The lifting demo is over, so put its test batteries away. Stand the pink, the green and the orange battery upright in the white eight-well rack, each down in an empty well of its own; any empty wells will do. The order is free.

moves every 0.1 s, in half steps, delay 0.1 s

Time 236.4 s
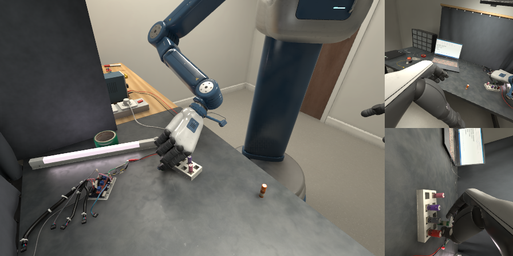C533 R477614375433574499493493400013t522541677i522589679m509562606r486557594l470555585e469540502 L628570362430568523536506593136t521515675i530352677m506351678r482350673l460353646e759557453

R501498503t500505500i501493500
Rt500505500i501493500
Rt500505500i501493500
Rt500505500i501493500
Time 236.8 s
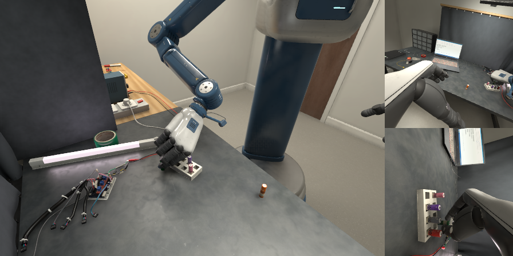C533 R477614375433574499493493400003t521547677i523581679m509562606r486557594l470555585e469540502 L628570362430568523536506593136t521515675i530352677m506351678r482350673l460353646e759557453

Rt500501499i500497499
Rt501505498i501494497m500500498r500501499l501500499
Rt501508497i501492496m500499495r500500496l501501496
Rt501509498
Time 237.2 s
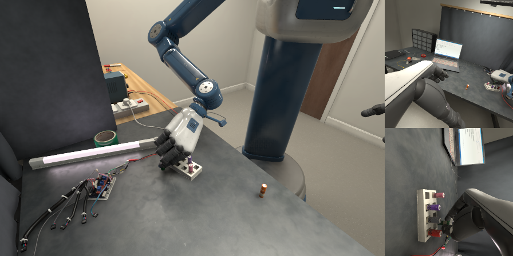C533 R477614375433574499493493400001t521548676i523579678m509562604r486557592l470555583e469540502 L628570362430568523536506593136t521515675i530352677m506351678r482350673l460353646e759557453

Ri501493498m500500495r500500496l501501496
R502494501m500500495r500500496l501501496
R502480494500500496500r500500496
R501466487500500488500i501492498m500500496r500501496l500501497
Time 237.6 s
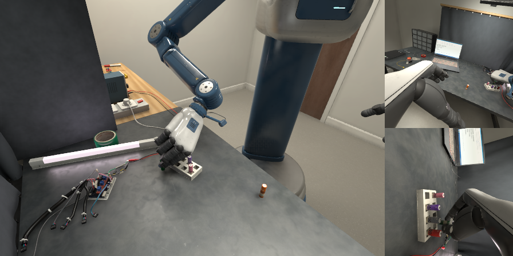C533 R477613375433575499493493400001t521548677i523579678m509561597r486557587l470557578e469539502 L628570362430568523536506593136t521515675i530352677m506351678r482350673l460353646e759557453

R504464476500498478500m500500496r500501496l500501497
R507474471498498470500
R508484465497498465500m500500496r499501496l500501497
R509492463498496463500
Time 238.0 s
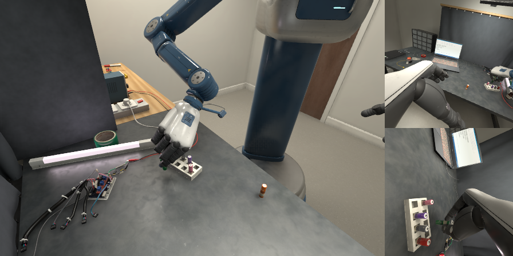C533 R479609369449586498493493400001t521548677i523579679m509562593r486558582l470558575e465534500 L628570362430568523536506593136t521515675i530352677m506351678r482350673l460353646e759557453

R508494462498496463500m500501497r499502498l500501498
R509496463498496463500
R511496462496498462500m500502498r500502499l500501499
R509498463496498462500
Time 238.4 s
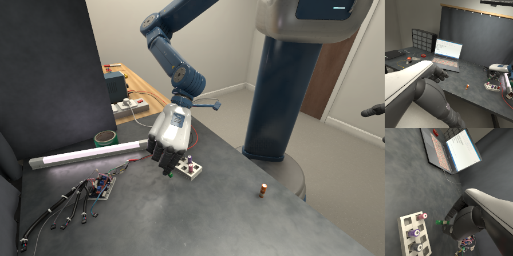C533 R482609361473596496494494400002t521548677i523579679m509563590r486560580l469559573e462531496 L628570362430568523536506593136t521515675i530352677m506351678r482350673l460353646e759557453

R508496462496496462500
R508498462496496462500
R508498462496498462500
R509500463497498465500
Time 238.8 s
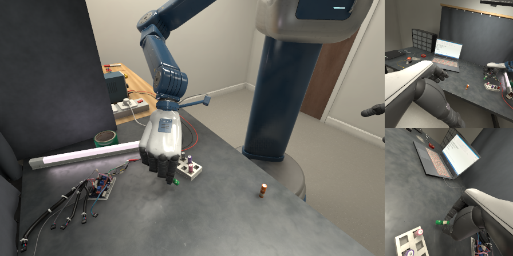C533 R485610352500600495495495400002t521548677i523579679m509564590r486560580l469560572e460528492 L628570362430568523536506593136t521515675i530352677m506351678r482350673l460353646e759557453

R509500463497498465500
R509502463496498462500
R508502462496498462500
R506502461497498465500
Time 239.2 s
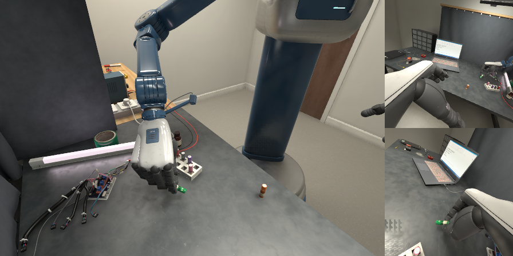C533 R488610344526596494496494400002t521548677i523579679m509564590r486560580l469560572e460527485 L628570362430568523536506593136t521515675i530352677m506351678r482350673l460353646e759557453

R508506462497498465500
R508512465497498465500
R507524471497500467500
R506532480498500473500
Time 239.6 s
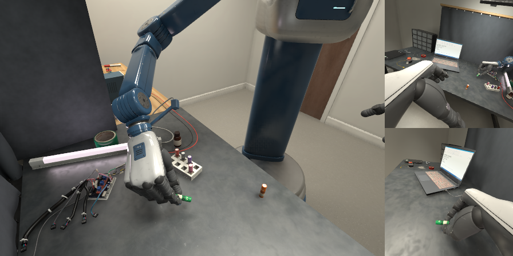C533 R491613336549587493497494400002t521548677i523579679m509564590r486560580l469560572e466535477 L628570362430568523536506593136t521515675i530352677m506351678r482350673l460353646e759557453

R504534491498500484500
R504528498
R503516502
hold
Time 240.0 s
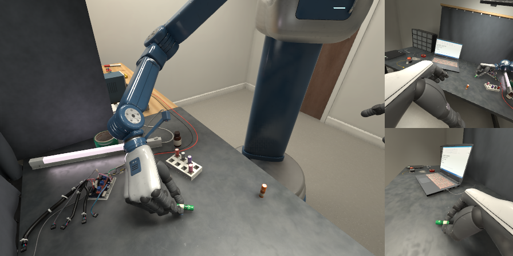C533 R492619335556583492496493400002t521548677i523579679m509564590r486560580l469560572e471541474 L628570362430568523536506593136t521515675i530352677m506351678r482350673l460353646e759557453

hold
hold
R502500501
R502502501
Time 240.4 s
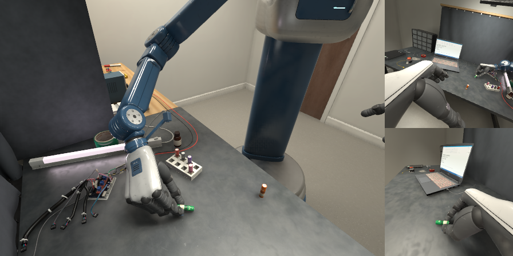C533 R492619335555583492496493400002t521548677i523579679m509564590r486560580l469560572e471541474 L628570362430568523536506593136t521515675i530352677m506351678r482350673l460353646e759557453

R502506501
R501506503
R502496501
hold
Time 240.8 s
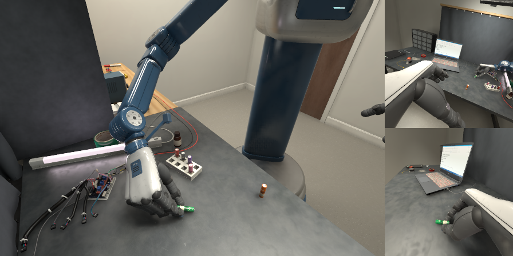C533 R492620335555583492496493400002t522548677i523579679m509564590r486560580l469560572e471541474 L628570362430568523536506593136t521515675i530352677m506351678r482350673l460353646e759557453

hold
R501498503
hold
hold
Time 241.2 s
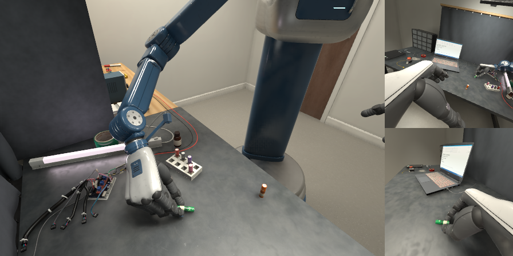C533 R492620335555583492496493400002t521548677i523579679m509564590r486560580l469560572e471541474 L628570362430568523536506593136t521515675i530352677m506351678r482350673l460353646e759557453

Ri501493498r499501499
Rt500503499i500497499r500501500
Rt500499500i500500499r500499500
Ri500501500r500499500
Rt500499500
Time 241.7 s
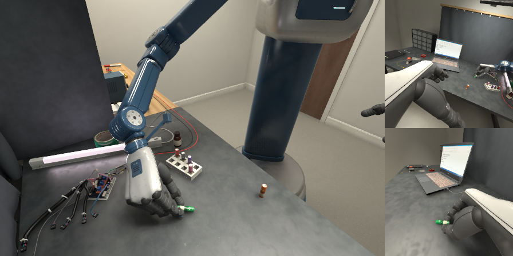C533 R492620334555583492496493400004t521547677i523580678m510564590r486560580l469560572e471541474 L628570362430568523536506593136t521515675i530352677m506351678r482350673l460353646e759557453

Rt500499500i500501500
Rt500498500i500502500
Rt500494500i499507500m500499502r500500502l500499502
Rt500491500i499511500m500501505r500499502l500500504
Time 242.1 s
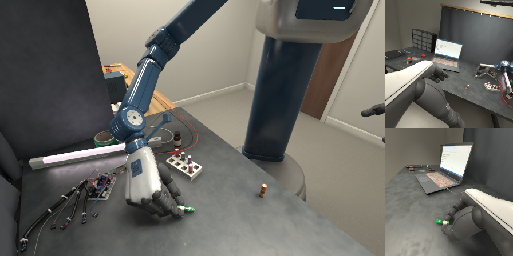C533 R492620335555583492496493400006t522546677i523581679m510564590r486560580l469560572e471541474 L628570362430568523536506593136t521515675i530352677m506351678r482350673l460353646e759557453

Rt500491500i499508500m499500507r500498508l500498505
Rt499493500m500496508r500499506l501497508
Rm499498509r500499505
Rr500500503l501499503
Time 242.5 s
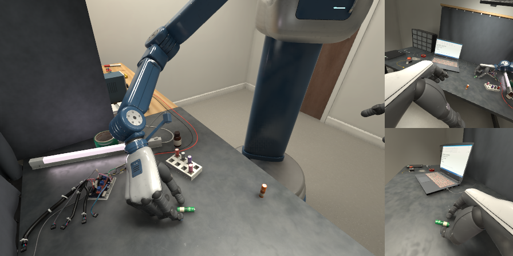C533 R492620335555583492496493400018t522537676i522591679m509561598r486558587l469557580e471541474 L628570362430568523536506593136t521515675i530352677m506351678r482350673l460353646e759557453

Rt499499500m500502505r500500503l501500502
Rt499500500m500500503r500500503l501500502
Rr500500503
Rt499501500r500500503l500499502
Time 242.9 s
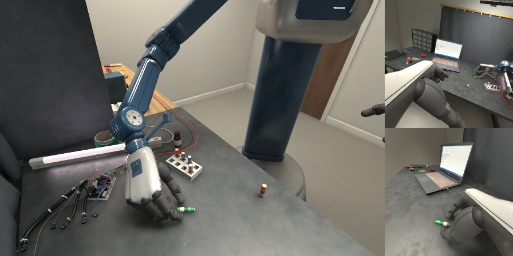C533 R492620335555583492496493400018t522537676i522591679m509562605r486558592l470556584e471541474 L628570362430568523536506593136t521515675i530352677m506351678r482350673l460353646e759557453

R502496501
Rt499502500r500500502
R502490501l501500500
R502482501t500502500
R502470501t500502500
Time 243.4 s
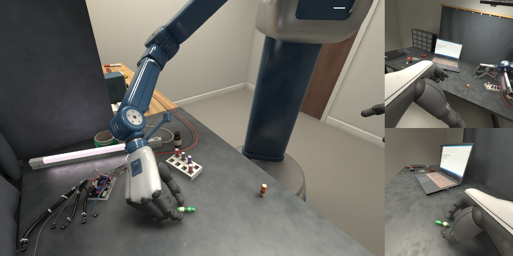C533 R491618335555583492496493400016t521539676i522591679m509562605r486558594l470555585e471541474 L628570362430568523536506593136t521515675i530352677m506351678r482350673l460353646e759557453

R502460501t500502500
R502458501t500503500
R502464501
R502476501
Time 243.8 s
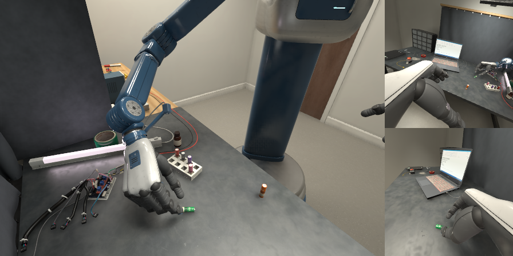C533 R491611335555583492496493400013t521542676i522591679m509562605r486558594l470555585e468537476 L628570362430568523536506593136t521515675i530352677m506351678r482350673l460353646e759557453

hold
hold
hold
hold
Rt500497501i499504501
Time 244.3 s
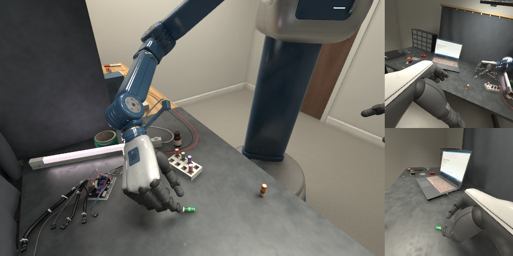C533 R491610334555583492496493400013t521542676i522591679m509562605r486558594l470555585e467537476 L628570362430568523536506593136t521515675i530352677m506351678r482350673l460353646e759557453

Rt499483504i498521503
Rt500465503i499536502
Rt501457500i499549497
Rt501460496i501536495
Rt500474495i501520495
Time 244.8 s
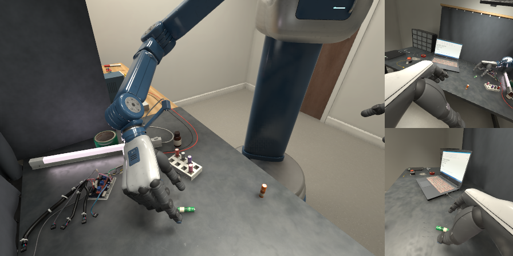C533 R491610334555583492496493400075t521503679i520637679m509562605r486558594l470555585e467537476 L628570362430568523536506593136t521515675i530352677m506351678r482350673l460353646e759557453

Rt500487497i501506498
hold
hold
R506498502500500514500t500508501i500498500
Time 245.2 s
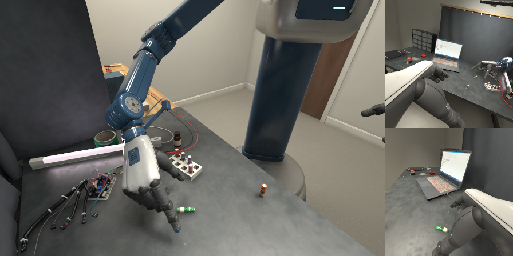C533 R491610335555583492496493400097t521484675i521644678m509562605r486558594l470555585e467537476 L628570362430568523536506593136t521515675i530352677m506351678r482350673l460353646e759557453

R511498502500500529500t500511501i500494500
R515496503498502537500t500513501i500492500
R517498504499502538500t500511500i500492499
R517500504499500538500t500511500i500491499
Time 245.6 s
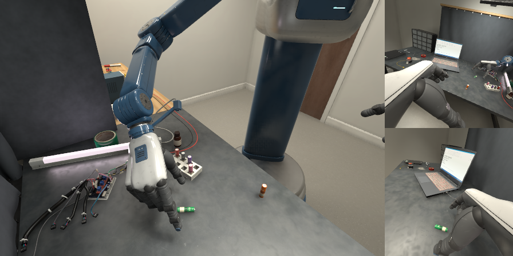C533 R492611335538592492496493400080t522497677i521635678m509562605r486558594l470555585e463531477 L628570362430568523536506593136t521515675i530352677m506351678r482350673l460353646e759557453

R516500501499500538500t500511500i500491500
R516502501499500538500t500511500i500490500
R514502500499500538500t500511500i500490500e514518490
R514502500499500538500t500511500i500489500
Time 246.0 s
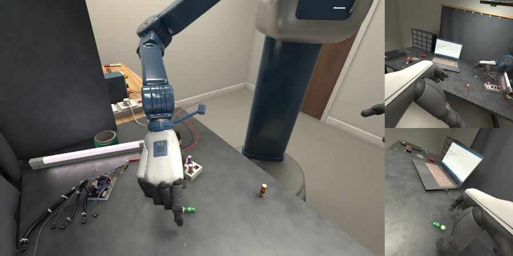C533 R494612335511599492498492400060t522511677i521623678m509562605r486558594l470555585e464533476 L628570362430568523536506593136t521515675i530352677m506351678r482350673l460353646e759557453

R516502501499500538500t500510496i500489495
R517504504499500538500t500509491i500489489
R515506503499502538500t501509484i501490483
R515508503501502539500t501507486i502491484
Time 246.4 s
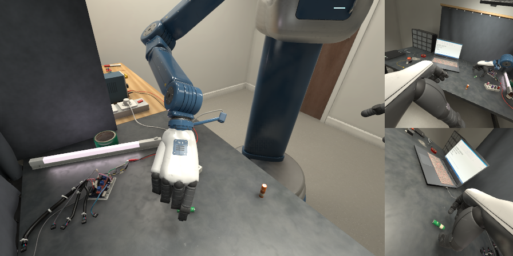C533 R495613335485598491499491400039t522525670i522607670m509562605r486558594l470555585e469539475 L628570362430568523536506593136t521515675i530352677m506351678r482350673l460353646e759557453

R516510501501500539500t500503492i502491490
R515508503501500539500t501504493i502491496
R515510503501502539500t501507495i500497499
R515510503501502539500t501509496i500497500e537532472
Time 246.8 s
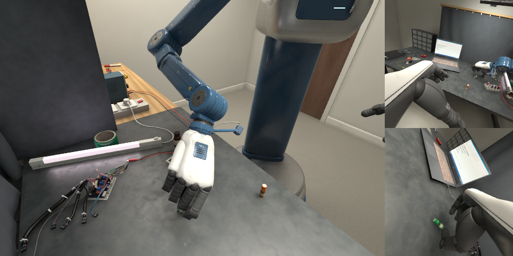C533 R496614335459591492500491400026t523531657i524596657m509562605r486558594l470555585e476546471 L628570362430568523536506593136t521515675i530352677m506351678r482350673l460353646e759557453

R512510503502502537500t499498502i500498499e533526471
R508506503501500524500t499498503i500496499m500500498r500500497l500500498
Rt500497499i500498500m500500501r500499500l500500499
Rt501504497m500500501l500500501
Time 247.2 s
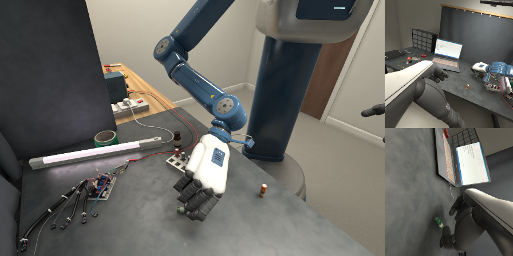C533 R497616335442581492501491400023t523533657i524593656m509562604r486557593l470555584e480550468 L628570362430568523536506593136t521515675i530352677m506351678r482350673l460353646e759557453

R501498503t502507497l500500501
Rt501504499i500498499m500501500r500501500
Rt500501500i500499500
hold
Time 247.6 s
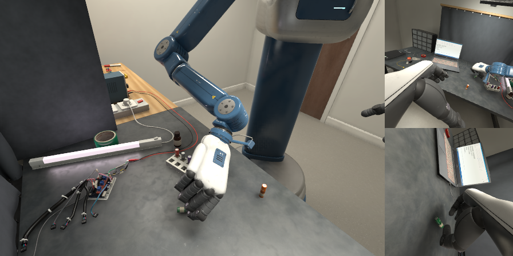C533 R497616335441581493501492400018t524538654i524593656m509562605r486557593l470555585e480550468 L628570362430568523536506593136t521515675i530352677m506351678r482350673l460353646e759557453

Rt500501500i500498500m500500499r500500499l501500499
Rt500501500i500499500m500500501r500500501l501500500
Rm500500501
Rt500502500i500501500r500500501
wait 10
R498498503
hold
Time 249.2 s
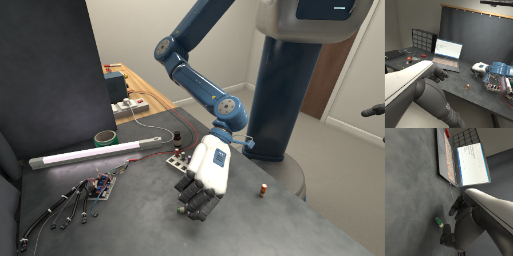C533 R497616335441581493501492400015t524541654i524593657m509562605r486557594l470555585e480550468 L628570362430568523536506593136t521515675i530352677m506351678r482350673l460353646e759557453

hold
hold
R499512502500504500500
R496524502500508500500
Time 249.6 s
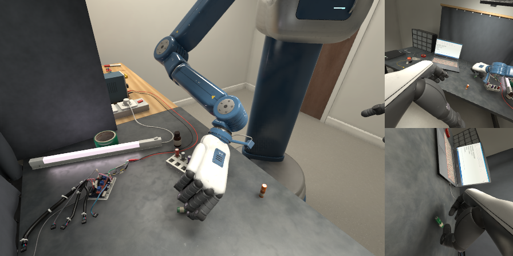C533 R496617335442581493500492400015t524541654i524593657m509562605r486557594l470555585e481550468 L628570362430568523536506593136t521515675i530352677m506351678r482350673l460353646e759557453

R496532502500508500500
R500530500500508500500
R502526501500506500500
R502516501499504502500
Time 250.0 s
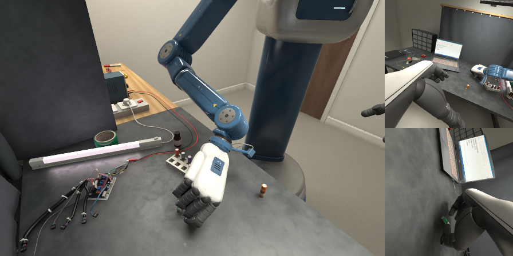C533 R496623335442581497494492400015t524541654i524593657m509562605r486557594l470555585e485554467 L628570362430568523536506593136t521515675i530352677m506351678r482350673l460353646e759557453

R501508503
hold
R501498503500500500500
hold
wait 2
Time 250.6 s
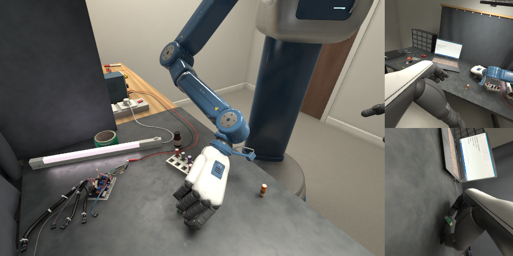C533 R496625335441581498493492401015t524541654i524593657m509562605r486557594l470555585e486555466 L628570362430568523536506593136t521515675i530352677m506351678r482350673l460353646e759557453

R499500502
hold
R499502502
R502502501
Rt501500501
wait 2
Rt501502501i500496500
Rt501504501i500495500
Rt501504500i500495500
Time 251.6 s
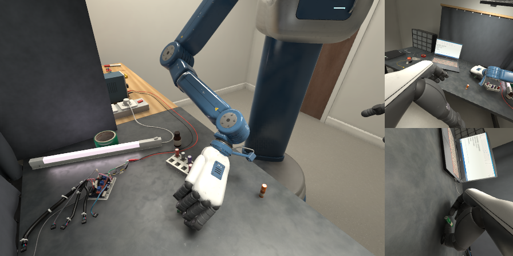C533 R496625335441581498493492401012t523543654i525590657m509562605r486557594l470555585e486555466 L628570362430568523536506593136t521515675i530352677m506351678r482350673l460353646e759557453

Ri501495500
Rt502502500i501495500
R499500502i501494500
Rt501502501i500494500
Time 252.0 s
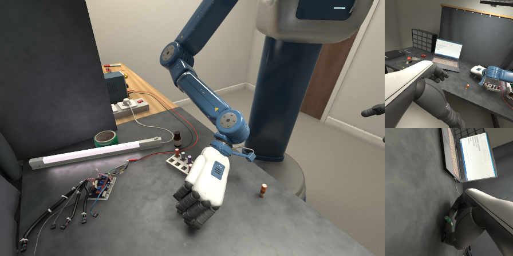C533 R496625335441581498493492401006t524546654i526584657m509562605r486557594l470555585e486555466 L628570362430568523536506593136t521515675i530352677m506351678r482350673l460353646e759557453

Rt501503501i500494500
R501502503t501504501i501494500
Rt501504500i501494499
Rt501500500i500498499
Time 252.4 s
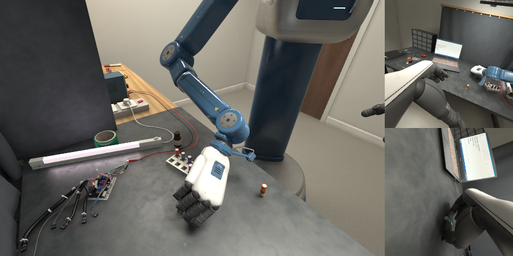C533 R496625335441581497493492401001t524549655i526579658m509562605r486557594l470555585e486555466 L628570362430568523536506593136t521515675i530352677m506351678r482350673l460353646e759557453

Rt501502499i500497498m500500498r500500498l500500498
Rt501503498i501496497m500499495r500500496l500500496
Rt501504499i501495498r500500496l501500496
Rm500500495r500500496l501501496
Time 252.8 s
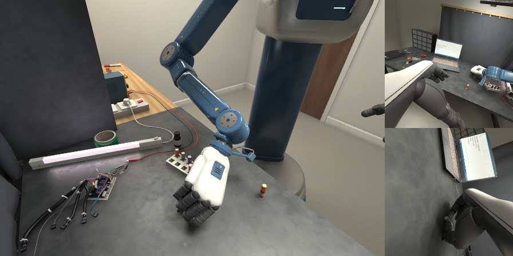C533 R496625335441581497493492401000t524549654i526579657m509561601r486557591l470555581e486555466 L628570362430568523536506593136t521515675i530352677m506351678r482350673l460353646e759557453

R501502503m500500495r499500496l501501496
hold
Rm500500496r500501496l500501497
Rm500500496r500501496l500501497
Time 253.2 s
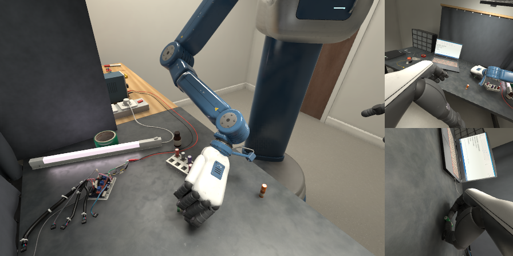C533 R496625335441581497493492401000t524549654i526579657m509561596r486557586l470557577e486555466 L628570362430568523536506593136t521515675i530352677m506351678r482350673l460353646e759557453

hold
Rm500501497r499501497l500501498
hold
hold
Rr500502499
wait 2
R501500503
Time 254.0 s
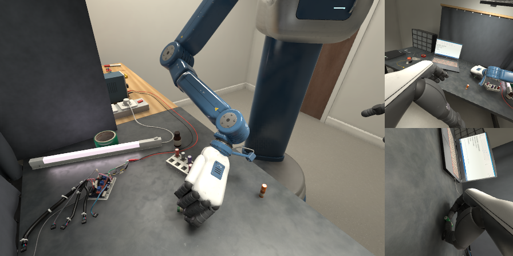C533 R496625335441581497493492401000t524549654i526579657m509563592r486560581l469558574e486555466 L628570362430568523536506593136t521515675i530352677m506351678r482350673l460353646e759557453

hold
R501498503
R501494503
R499492502t501503499i501496498m500501500
R499488502t500502499i500498499m500500502r500500501l501500501
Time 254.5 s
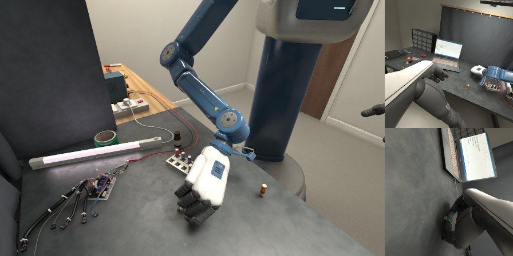C533 R496624335441581497493492401000t524549655i526578657m509563592r486560581l469558574e486554466 L628570362430568523536506593136t521515675i530352677m506351678r482350673l460353646e759557453

R499486502499500494500i500498499m500500503r500499503l501499502
R498484503499502487500t500503499i500498499m500499504l501499503
R495484504498502477500i500497499r500499502
R494486506496502469500r500500501
